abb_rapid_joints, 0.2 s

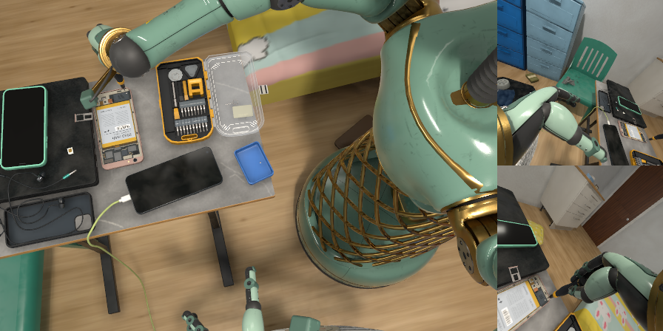R joints 127 -2 6 61 -50 -62 99, 527 -249 119, 5 -6 -100, 35 -93 8, 5, tips 13 30 104, 20 47 105, 5 48 106. L joints 170 21 -14 120 -109 30 150, 426 166 212, 19 -87 -45, -88 -35 32, 81, tips 13 10 103, 18 -89 104, 3 -89 105. Torso joints 418. Camera 398 200 853, -7 -29 -95, -97 22 0
T_ROB_R: MoveAbsJ [126.9,-2.0,6.0,61.3,-50.4,-61.8,98.5], vmax, fine, tool0;
T_ROB_R: g_MoveTo 4.9;
T_ROB_R: Set_thumb [13.0,30.1,104.3];
T_ROB_R: Set_index [19.9,47.1,105.4];
T_ROB_R: Set_middle [5.4,48.2,105.5];
T_ROB_L: MoveAbsJ [170.3,21.3,-14.4,119.6,-109.4,30.5,150.3], vmax, fine, tool0;
T_ROB_L: g_MoveTo 80.6;
T_ROB_L: Set_thumb [12.7,10.3,103.3];
T_ROB_L: Set_index [17.8,-89.0,104.3];
T_ROB_L: Set_middle [3.4,-89.5,105.3];
Set_torso [417.9];

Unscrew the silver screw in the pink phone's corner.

T_ROB_R: MoveAbsJ [125.7,-2.4,6.0,59.4,-49.3,-63.8,99.3], vmax, fine, tool0;
T_ROB_R: g_MoveTo 0.0;
T_ROB_R: Set_thumb [13.3,39.9,101.4];
T_ROB_R: Set_index [18.5,42.6,103.1];
T_ROB_R: Set_middle [5.0,43.1,103.8];
T_ROB_L: MoveAbsJ [170.5,21.4,-14.5,119.8,-109.5,30.5,150.3], vmax, fine, tool0;
